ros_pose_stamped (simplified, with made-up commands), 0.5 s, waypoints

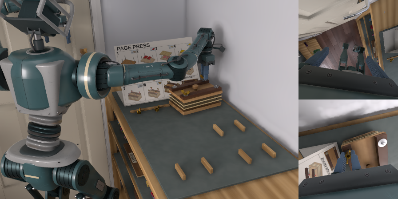R 504 -569 125, 1 -1 -100, -81 -58 0, 16. L 388 150 310, 0 0 -100, 0 -100 0, 110. Base. Camera -982 -744 708, 86 27 -43, 28 -96 -4
right_pose: {position: {x: 0.5036, y: -0.5686, z: 0.1248}, orientation: {x: 0.890, y: -0.456, z: 0.006, w: 0.003}}
right_gripper: {position: 0.0161}
left_pose: {position: {x: 0.3884, y: 0.1502, z: 0.3100}, orientation: {x: 1.000, y: 0.000, z: 0.001, w: 0.000}}
left_gripper: {position: 0.1100}
base: {forward: 0.0000, left: 0.0000, turn_left: 0.000}

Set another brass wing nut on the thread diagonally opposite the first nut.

right_pose: {position: {x: 0.5059, y: -0.5678, z: 0.1242}, orientation: {x: 0.890, y: -0.456, z: 0.006, w: 0.002}}
right_gripper: {position: 0.0401}
left_pose: {position: {x: 0.3886, y: 0.1502, z: 0.3099}, orientation: {x: 1.000, y: 0.000, z: 0.000, w: 0.000}}
base: {forward: -0.0002, left: -0.0001, turn_left: 0.000}
